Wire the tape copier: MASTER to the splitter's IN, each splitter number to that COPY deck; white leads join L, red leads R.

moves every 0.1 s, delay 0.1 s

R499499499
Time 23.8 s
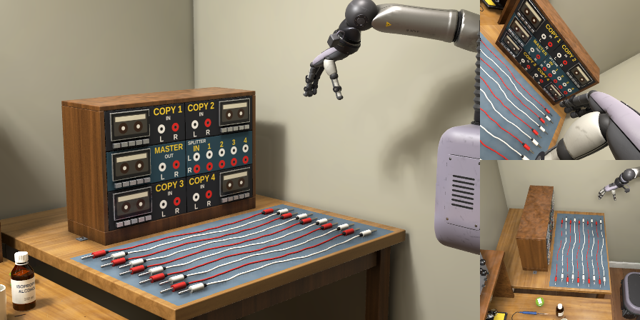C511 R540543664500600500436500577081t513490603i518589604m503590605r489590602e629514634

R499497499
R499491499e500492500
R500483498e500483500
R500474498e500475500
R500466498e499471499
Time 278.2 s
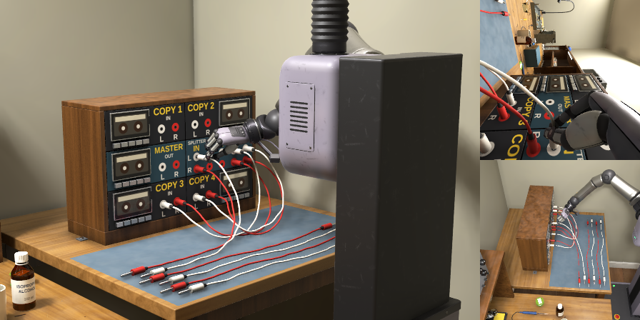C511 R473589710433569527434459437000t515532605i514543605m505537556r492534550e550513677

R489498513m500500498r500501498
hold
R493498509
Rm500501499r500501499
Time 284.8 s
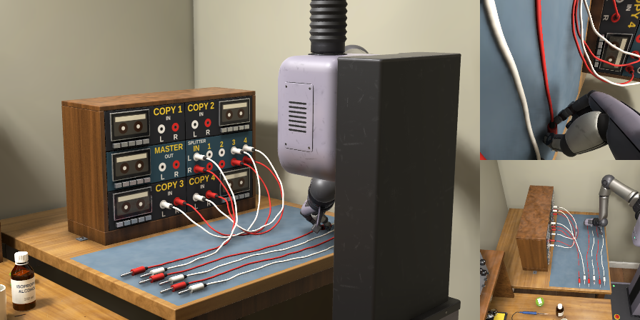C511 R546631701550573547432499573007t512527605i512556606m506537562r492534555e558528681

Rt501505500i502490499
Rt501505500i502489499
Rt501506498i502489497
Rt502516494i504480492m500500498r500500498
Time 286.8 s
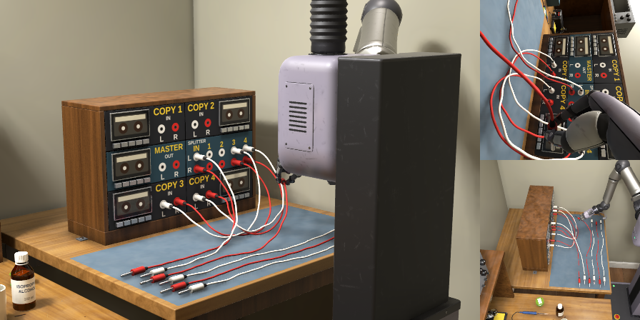C511 R519600699475576560404475492002t512530605i513551606m506538553r492536547e573501670

R455477517501461511500t502515494i503484494
R452480519500462510500t502514495i502485494
R449484521500464509500
R449493521499470507500i502485495
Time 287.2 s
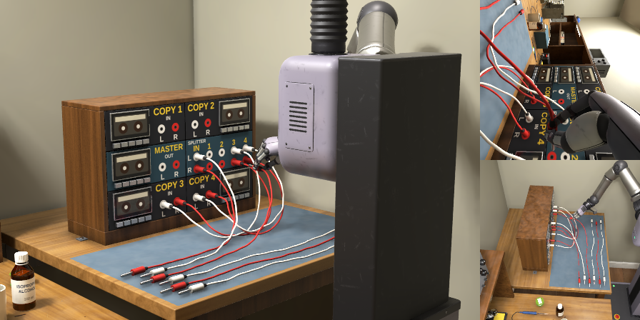C511 R504593705444570544419464454002t512530605i513551606m506538553r492536547e570503672

R453503521499480505500t503516494i503484494
R460510519500489503500t503518493i504481493
R468513516500495502500t503521492i504478491
R477511512t502514495i500484494
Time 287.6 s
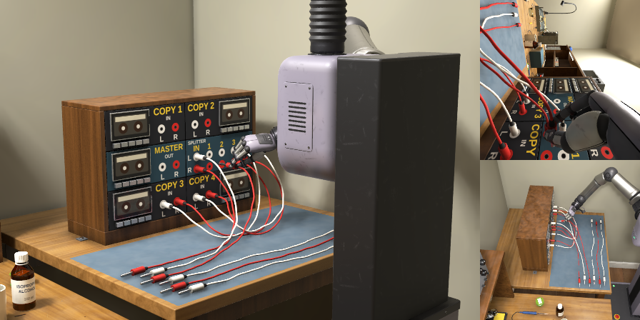C511 R489594712432567529433460437001t512531604i518551607m506538553r492536547e556512677

hold
R494503502t505514495
Ri501485495
hold
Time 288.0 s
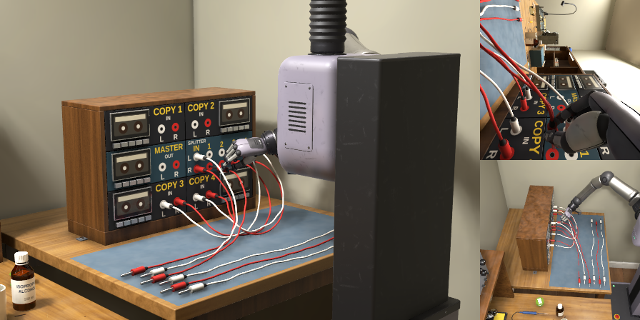C511 R484596714431567529434459437002t513530605i513551606m506538553r492536547e551517678

hold
R500499499
hold
R501499499
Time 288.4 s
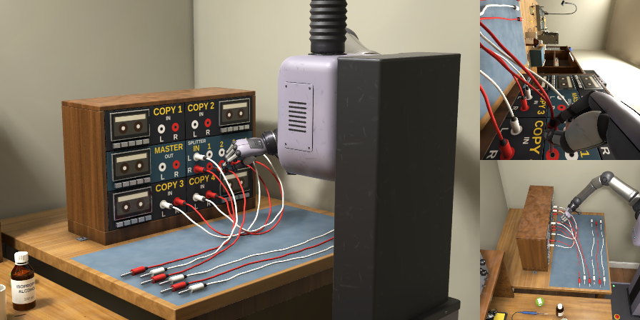C511 R484596714431567529434459437002t514530605i513551606m506538552r492536547e551517678

Rt500515495
R501499499
hold
hold
R498499504501496501500
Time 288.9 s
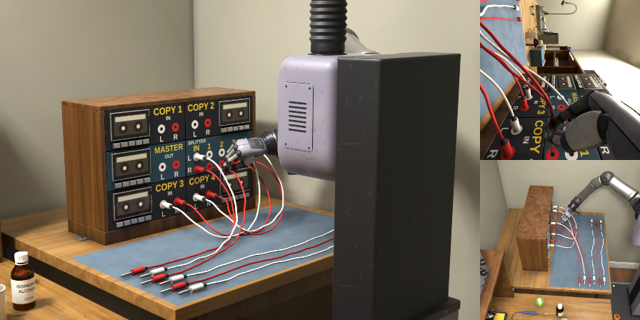C511 R484596714431567529434459437002t514530605i513551606m506538552r492536547e551517678

R496499508502492502500
R492499512502492502500
R489499513
R487498513
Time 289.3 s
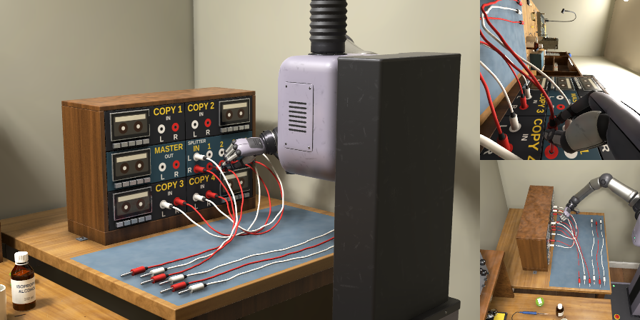C511 R483596717428565525439459432002t514530605i513551606m506538552r492536547e549520679

R487498512
R490498508
Rt499515494i503483494
Rt499518493i503480492
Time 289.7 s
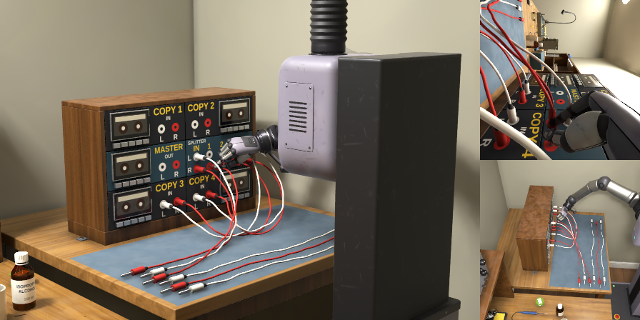C511 R480596720428565524440459431002t515530605i513551606m506538552r492536547e545524679

Rt499520492i504478491
Rt500523490i505476489
Rt500525488i505473487
R498499501t499513495i502486495
R500499500t499500500i500501500
R500499499t500498500i500502500
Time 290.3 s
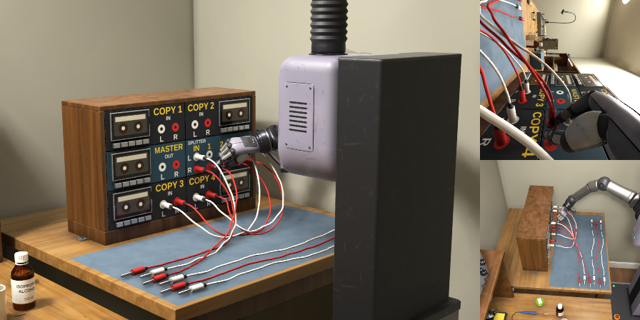C511 R480596720428565524440459431001t515530605i513551606m506538553r492536547e545525679

R501499498t500497500i500502500
R503499494500502499500t500497500i499503500
R507499488498507498500t499495500i499504500m500500502r500499502
R508499486498508498500t499497500i500502499m500499505r500499504
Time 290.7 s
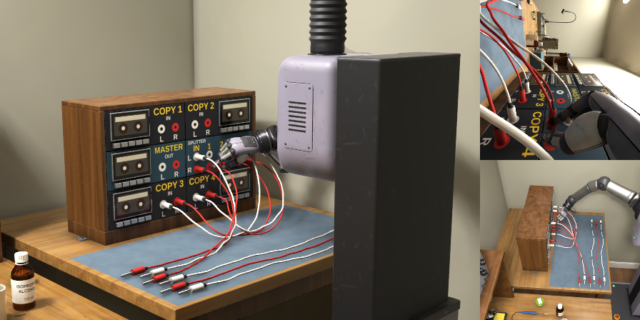C511 R480596720428565525440459431006t515527605i513554606m506538553r492536547e545524679

R506500488498507498500t498498500i500500499m500499503r500498505
Rm500499505r500499505
Ri500499500m500500503r500499504
Rm499501503r500500503
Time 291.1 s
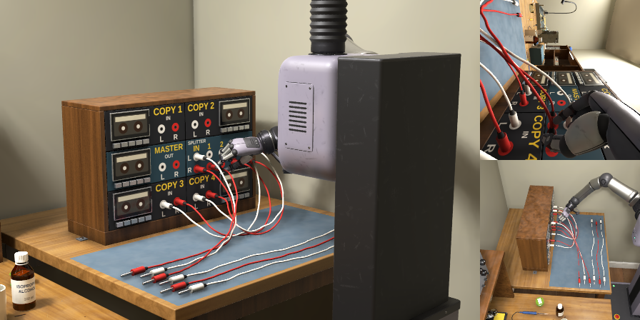C511 R482596717431567529434459437009t513524605i512556605m506537557r492534552e548519678

Rm499500502
Rm500500502
hold
Rm500500502
R499499498
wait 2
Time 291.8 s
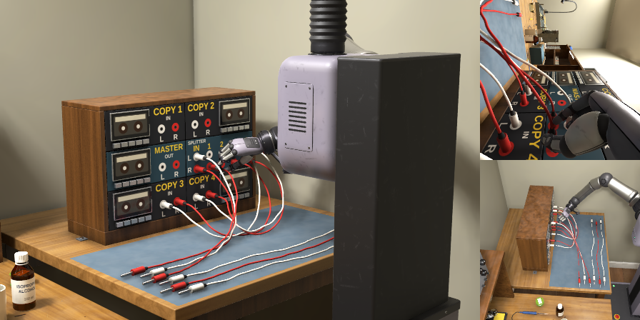C511 R482597717432567529434459437009t513524605i513555606m505537562r492534555e548519678

hold
hold
Rt500506500i501494500
hold
Rt500506500i501494500
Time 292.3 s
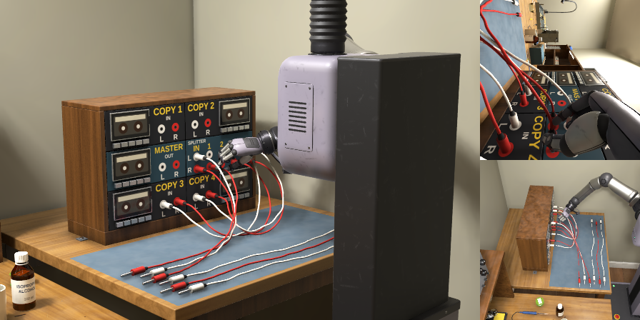C511 R482596717432567529434459437005t513527605i513552606m505537562r492534555e548519678

Rt500506500i501494500
Rt500506500i501494500
Rt500502499i500494499
R497499501t501508497i501492497m500500499r500500499
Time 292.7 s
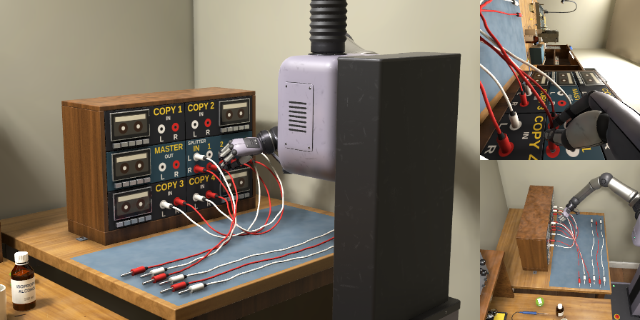C511 R482597717432567529434459437000t513531606i514547607m505537562r492534555e548519678

R493499506t501518493i502482493m500500497r500500498
R489499510t502524491i504479490r500500497
R486499514m500500497
R485499513m500500497r500500498
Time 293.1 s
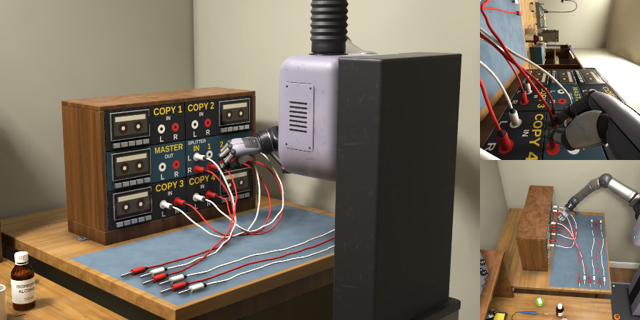C511 R481597718432568529433460437000t515534605i516544606m505537559r492534553e547520678

Rt499519492r500500498
Ri502484492m500500497r500500498
hold
R490495511m500500498r500500498
